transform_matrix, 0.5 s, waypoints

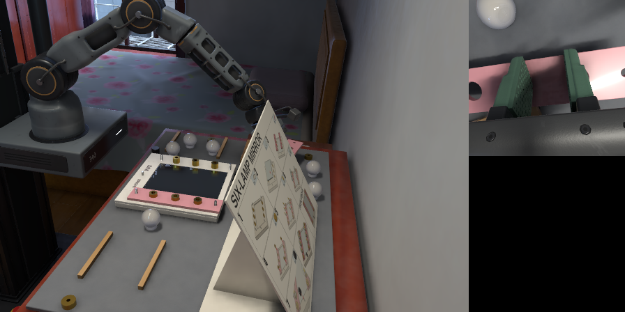R 696 46 73, 58 -16 -80, -26 -97 0, 34. Base. Camera 716 -966 599, -13 87 -47, 98 18 6
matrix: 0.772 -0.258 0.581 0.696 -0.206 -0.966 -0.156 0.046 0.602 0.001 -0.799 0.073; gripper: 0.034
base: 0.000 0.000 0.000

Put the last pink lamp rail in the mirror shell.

matrix: 0.516 -0.767 0.380 0.577 -0.614 -0.641 -0.461 -0.022 0.597 0.005 -0.802 0.084; gripper: 0.024
